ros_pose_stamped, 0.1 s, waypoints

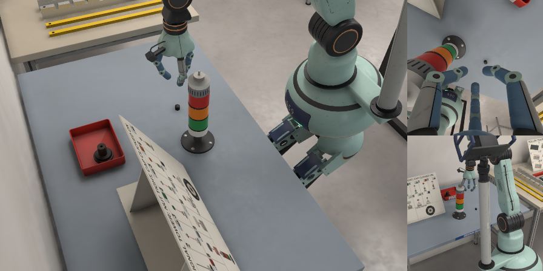R 451 -32 970, 0 1 -100, -7 -100 -1, 33, tips 0 -24 147, 21 12 146, -21 12 147. Base. Camera 768 804 1712, -29 -61 -74, -91 41 2
pose: {position: {x: 0.4510, y: -0.0319, z: 0.9695}, orientation: {x: -0.999, y: 0.036, z: 0.002, w: 0.003}}
gripper: {position: 0.0326}
thumb: {thumb_x: 0.0000, thumb_y: -0.0242, thumb_z: 0.1467}
index: {index_x: 0.0214, index_y: 0.0120, index_z: 0.1463}
middle: {middle_x: -0.0209, middle_y: 0.0123, middle_z: 0.1468}
base: {forward: 0.0000, left: 0.0000, turn_left: 0.000}

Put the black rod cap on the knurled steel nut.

pose: {position: {x: 0.4346, y: -0.0748, z: 0.8813}, orientation: {x: -0.994, y: -0.106, z: 0.000, w: 0.003}}
gripper: {position: 0.0324}
thumb: {thumb_x: 0.0000, thumb_y: -0.0237, thumb_z: 0.1463}
index: {index_x: 0.0215, index_y: 0.0121, index_z: 0.1462}
middle: {middle_x: -0.0209, middle_y: 0.0123, middle_z: 0.1467}
base: {forward: 0.0001, left: -0.0002, turn_left: 0.000}
